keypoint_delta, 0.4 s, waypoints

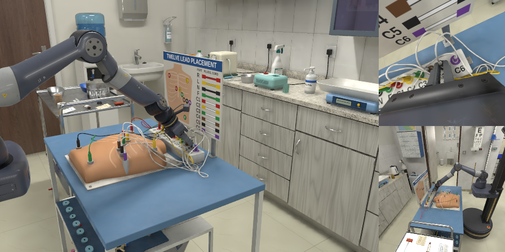R -4 494 1241, 56 79 26, 41 0 -91, 10. Base. Camera 563, 0 32 95, 100 1 0

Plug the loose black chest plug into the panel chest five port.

R498524498504500492495500511 B500500500
